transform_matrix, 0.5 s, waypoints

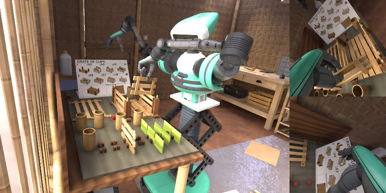R 387 -420 380, 0 1 -100, 82 -57 0, 96, tips 15 -12 123, 21 106 124, 4 106 125, -13 107 122, -28 104 102. L 353 -11 271, 14 1 -99, -15 99 -1, 1, tips 16 -40 124, 22 -56 123, 4 -56 126, -10 -40 66, -21 -39 59. Base. Camera 870 859 512, -48 -81 -32, -87 49 8
right matrix: 0.567 0.824 -0.001 0.387 0.824 -0.567 0.006 -0.420 0.004 -0.005 -1.000 0.380; gripper: 0.096; thumb: 0.015 -0.012 0.123; index: 0.021 0.106 0.124; middle: 0.004 0.106 0.125; ring: -0.013 0.107 0.122; little: -0.028 0.104 0.102
left matrix: -0.980 -0.146 0.136 0.353 -0.146 0.989 0.008 -0.011 -0.136 -0.012 -0.991 0.271; gripper: 0.001; thumb: 0.016 -0.040 0.124; index: 0.022 -0.056 0.123; middle: 0.004 -0.056 0.126; ring: -0.010 -0.040 0.066; little: -0.021 -0.039 0.059
base: 0.000 0.000 0.000

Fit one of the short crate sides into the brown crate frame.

right matrix: 0.567 0.824 -0.001 0.387 0.824 -0.567 0.007 -0.420 0.005 -0.005 -1.000 0.380
left matrix: -0.985 0.082 0.151 0.332 0.078 0.996 -0.032 -0.045 -0.153 -0.020 -0.988 0.265; gripper: 0.000; thumb: 0.017 -0.056 0.119; index: 0.021 -0.049 0.120; middle: 0.005 -0.049 0.123
